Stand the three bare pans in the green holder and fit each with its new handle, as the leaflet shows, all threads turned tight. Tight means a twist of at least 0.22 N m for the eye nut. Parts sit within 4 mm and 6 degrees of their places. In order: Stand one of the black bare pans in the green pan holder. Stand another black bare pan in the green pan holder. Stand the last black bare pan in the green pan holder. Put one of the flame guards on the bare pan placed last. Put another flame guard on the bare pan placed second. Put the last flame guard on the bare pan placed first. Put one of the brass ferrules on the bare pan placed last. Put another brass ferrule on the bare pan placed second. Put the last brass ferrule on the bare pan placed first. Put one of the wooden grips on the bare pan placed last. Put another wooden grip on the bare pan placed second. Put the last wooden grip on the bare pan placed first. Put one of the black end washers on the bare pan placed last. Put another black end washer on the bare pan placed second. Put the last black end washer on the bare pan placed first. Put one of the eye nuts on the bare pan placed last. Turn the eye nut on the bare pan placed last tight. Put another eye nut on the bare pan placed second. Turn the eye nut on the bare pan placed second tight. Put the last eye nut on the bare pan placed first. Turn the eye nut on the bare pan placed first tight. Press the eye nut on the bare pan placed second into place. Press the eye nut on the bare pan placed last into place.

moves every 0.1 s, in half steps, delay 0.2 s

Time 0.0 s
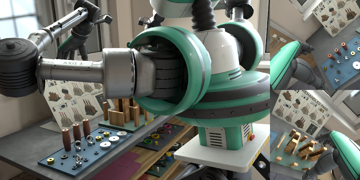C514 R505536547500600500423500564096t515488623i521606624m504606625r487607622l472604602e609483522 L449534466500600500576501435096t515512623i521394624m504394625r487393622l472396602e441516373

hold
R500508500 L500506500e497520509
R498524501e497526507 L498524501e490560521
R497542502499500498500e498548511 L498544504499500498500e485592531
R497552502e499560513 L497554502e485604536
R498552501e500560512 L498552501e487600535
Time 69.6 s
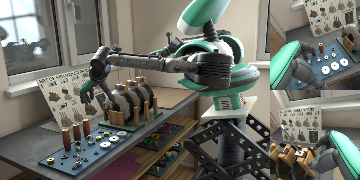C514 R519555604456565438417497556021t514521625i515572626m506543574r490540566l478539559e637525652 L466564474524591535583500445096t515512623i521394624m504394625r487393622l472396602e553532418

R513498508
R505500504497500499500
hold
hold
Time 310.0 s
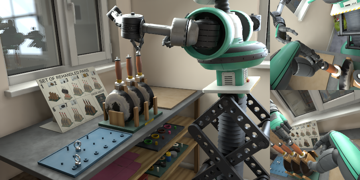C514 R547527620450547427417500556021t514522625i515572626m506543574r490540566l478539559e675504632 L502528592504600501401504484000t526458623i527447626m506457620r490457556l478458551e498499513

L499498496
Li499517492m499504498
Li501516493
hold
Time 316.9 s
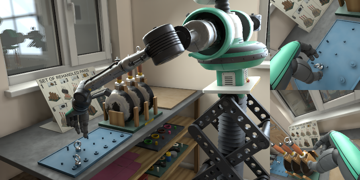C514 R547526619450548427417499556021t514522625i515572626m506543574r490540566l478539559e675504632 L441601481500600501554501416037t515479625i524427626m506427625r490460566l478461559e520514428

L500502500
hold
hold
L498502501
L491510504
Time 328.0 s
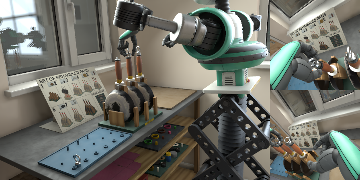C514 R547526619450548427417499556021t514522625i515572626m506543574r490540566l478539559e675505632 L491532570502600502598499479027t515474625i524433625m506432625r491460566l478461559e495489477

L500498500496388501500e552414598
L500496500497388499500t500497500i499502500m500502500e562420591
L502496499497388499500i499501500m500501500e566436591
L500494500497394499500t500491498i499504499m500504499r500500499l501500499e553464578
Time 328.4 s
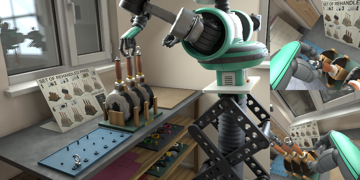C514 R547526619450548427417500556021t514522625i515572626m506543574r490540566l478539559e675504632 L491532570501600502582498557027t515474625i524433625m506432625r491460566l478461559e502476497

L498494501500430500500t500499500i500501500m500501500r499500500l501500500
L500498500500472500500t500494498i500503499m500503499r500500499
Lt501489497i500505499m500505498r500500497l500500498
Lt501486496i499507499m500507498
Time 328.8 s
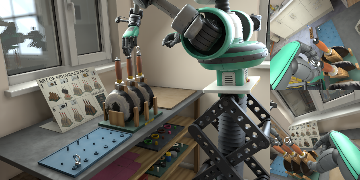C514 R547526619450548427417500556021t514522625i515572626m506543574r490540566l478539559e675504632 L490532570500600502534498594019t515469624i523435625m506435625r490460565l479461559e512467512

L500500500t501485496i499508498m499507498r500500497l501500497
Lt501485495r500500497l501499498
Lt501487496i499509498m500507498l501499498
Lt501490497i499507498m500506498r500500497l500500498
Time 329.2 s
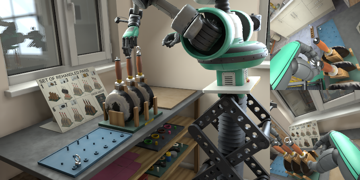C514 R547526619450548427417499556021t514522625i515572626m506543574r490540566l478539559e675504632 L490532570500600502533498594013t515465623i524437625m506437624r490460562l479461556e512468512

Ll500500498
Lm500505498r500499497l500500498
L502500499500504500500l500499498
L500500500500540500500
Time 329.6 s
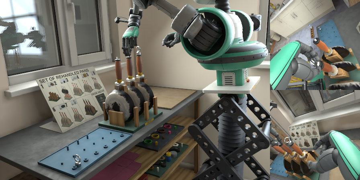C514 R547526619450548427417499556021t514522625i515572626m506543574r490540566l478539559e675504632 L490532570500600502533498594013t515466624i524437625m506438625r491460559l479460553e512468512

L500500500500582500500r499499499l500499499e499478455
L500500500501606502500t500488496l500499499
L501500497501612502500t500486495i498508498m500506498r499499499
L500500500501612502500t500484494i498509497m500507497r500498499e486494409
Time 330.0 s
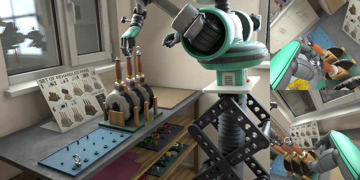C514 R547526619450547427417500556021t514522625i515572626m506543574r490540566l478539559e675504632 L490532570501600501567499574013t516466624i524437625m506438624r490459557l479459552e511465508

L500500500501612502500
L500502500501610502500e480522396
L500502500500610500500
L500500500500612500500e481548398
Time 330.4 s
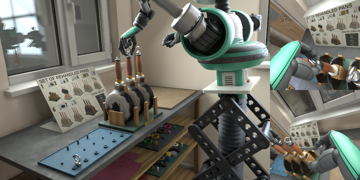C514 R547526619450547427417499556021t514522625i515572626m506543574r490540566l478539559e675504632 L491532570500600501600500502013t516465623i523437625m506438624r490457556l478458551e508464490

L499500498503612501500
L497502499503606501500
L497502499503600501500e488556448
L497500499502596499500
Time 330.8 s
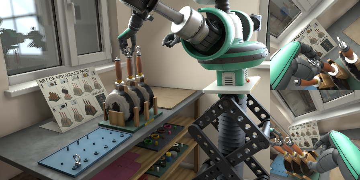C514 R547526619450548427417499556021t514522625i515572626m506543574r490540566l478539559e675505632 L491532570499600500571501429013t516466623i523438625m506438624r490457556l478458551e504474469

L498500501502596499500e477566486
L498500501500600500500e466584510
L496502498500604500500
L496502498501610497500
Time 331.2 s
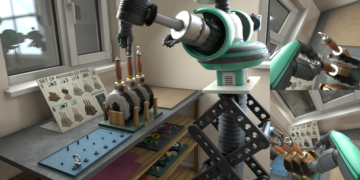C514 R547526619450548427417499556021t514522625i515572626m506543574r490540566l478539559e675504632 L491532571498600501508501400013t516465623i523437625m506438624r490457556l478458551e500486462

L500500500501612497500
L501500502499612498500
L501500502499612498500
L501502502499614498500t499490497i499506499m500504499e494506611
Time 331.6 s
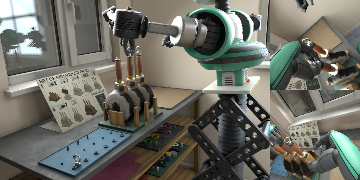C514 R547526619450548427417499556021t514522625i515572626m506543574r490540566l478539559e675504632 L490532570498600502435500424013t516465623i523437625m506438624r490457556l478458551e494497472

L503500501497614499500t500498500i500501500m500501500
L503500501498596501500t500501500i500499500m500499500
L503500501497554499500t500501500i500499500m500498500
L502500499497502499500t499501500i500498500m500497500e501494509
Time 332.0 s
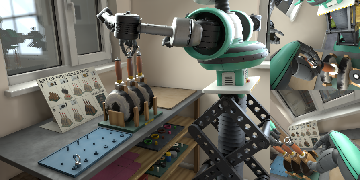C514 R547526619450548427417500556021t514522625i515572626m506543574r490540566l478539559e675504632 L490532571499600503400499495015t516467624i524437625m506438625r490457556l478458551e493499493

L501500497497444499500t499502500i500497500m500497500e494494451
L499500496499406498500
L501500497501390497500i500499500m500499500
L502498499501388497500t500502500r500501501l500500501e506494391
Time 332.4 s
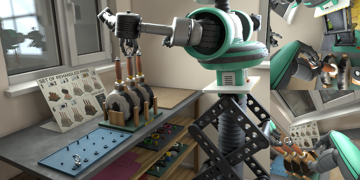C514 R547526619450547427417500556021t514522625i515572626m506543574r490540566l478539559e675504632 L490532571499600502402499483020t516469624i524434625m506435625r490457556l478458551e493498495

L500498500501388497500t500502500r500501502
L500498500501388497500t500503500m500499500l500501501
L503498501501390497500i500499500r500502506l501503504e523478425
L503498501502392499500t499502500m500499501r500500504l500501503
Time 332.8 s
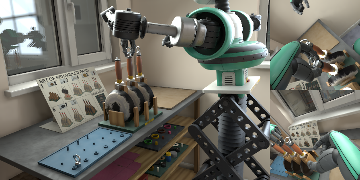C514 R547526619450548427417500556021t514522625i515572626m506543574r490540566l478539559e675504632 L490532570499600501444500417023t516471624i524433625m506434625r490458557l478458552e494497474

L502500499502394499500m500499501r500501503l501501505
L500498500502396499500r500500502
L501498502502396499500l501501504e511456510
L501498502500394500500r500500502l500500502
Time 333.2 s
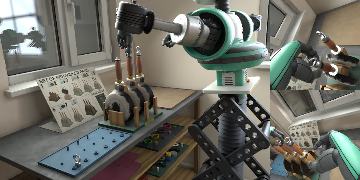C514 R547526619450548427417499556021t514522625i515572626m506543574r490540566l478539559e675505632 L490532570499600500517500401026t515473624i524432625m506432625r490459562l479461557e498493462

L501498502499392498500r500500502
L499500503499388498500r500500502e502446577
L498500501498386501500
L498498501498386501500r500501501e510452603
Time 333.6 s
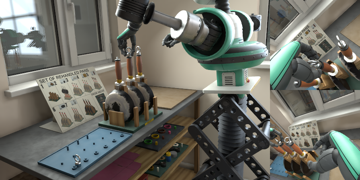C514 R547526619450548427417499556021t514522625i515572626m506543574r490540566l478539559e675505632 L491532570501600501580500441026t515474624i524432625m506432625r490459565l479461559e499484467

L500498500497388499500
L500498500497388499500e518472605
L501500502497388499500e532466604
L501498502497388499500t500499500i500502500m500503500e544460598
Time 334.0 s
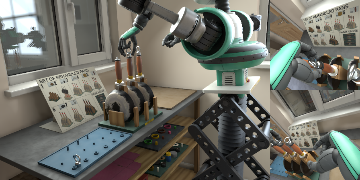C514 R547526619450548427417499556021t514522625i515572626m506543574r490540566l478539559e675504632 L490532570501600502599499517026t515474624i524432625m506432625r490460566l479461559e501474487

L501496502497388499500i500501500m500501500e548468593
L502498499499392498500t501492498i500504499m500504498r500499499l500500499
L500498500499428498500t500497500i500503500m500502500r500499500l500500501e514506543
L499500498t500496499m500503499l501500500
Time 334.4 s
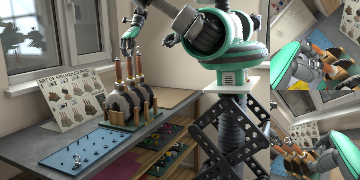C514 R547526619450548427417500556021t514522625i515572626m506543574r490540566l478539559e675504632 L490532571500600502555498583024t515473624i524434625m506434625r490460566l479461559e509468506

L499498498500496500500t501491498i499505499m500505499r500500497l500500498
Lt502485495i499508497m500508497l501500497
hold
Lt501485495i499509497m500509497r500500497l501499498
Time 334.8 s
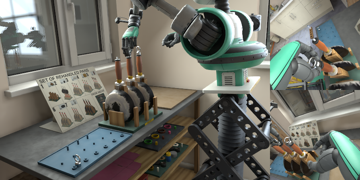C514 R547526619450548427417500556021t514522625i515572626m506543574r490540566l478539559e675504632 L490532570500600502536498593015t515467623i523437625m506437625r490459564l479461558e511468512

Ll500500498
Lr500500497l500500498
Lr500500497l500500498
hold
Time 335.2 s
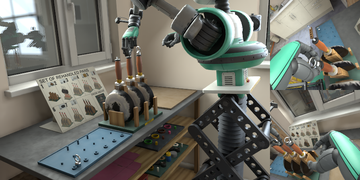C514 R547526619450548427417500556021t514522625i515572626m506543574r490540566l478539559e675504632 L490532571501600502536498593014t515467623i524438624m506439625r491460561l479460555e511468512

L502498499500504500500t502484495i498508498r499499497l500499498
L500500500500540500500
L500500500501582502500
L502500499501606502500t500485495r500499499l500499499e493478431
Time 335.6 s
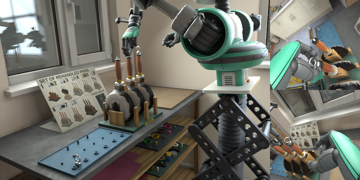C514 R547526619450548427417500556021t514522625i515572626m506543574r490540566l478539559e675504632 L490532571501600502540498592014t516467623i524438625m506439625r490459557l479460553e511468512

L501500497501610502500
L499500498501610502500
L500500500501610502500t498485495r500499499e482510399
L500500500502612503500
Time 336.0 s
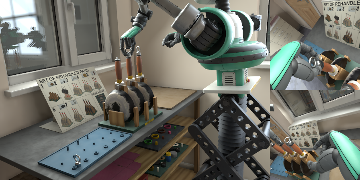C514 R547526619450547427417499556021t514522625i515572626m506543574r490540566l478539559e675504632 L490532570501600501592499540013t517467623i523437625m506439624r490458556l478459552e509465499

L499500498503612501500e482536392
L499500498503610501500
L499500498503610501500
L499500498503606501500e488562427
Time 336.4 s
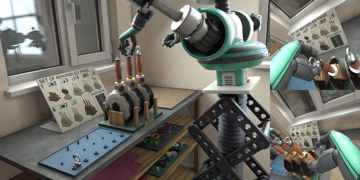C514 R547526619450548427417499556021t514522625i515572626m506543574r490540566l478539559e675505632 L491532571501600501592500461013t517467623i523437625m506439625r490457556l478459551e505469478

L497500499503600501500
L498500501503596501500
L498500501503596501500e479562490
L497500499502598499500t497485495e473566513
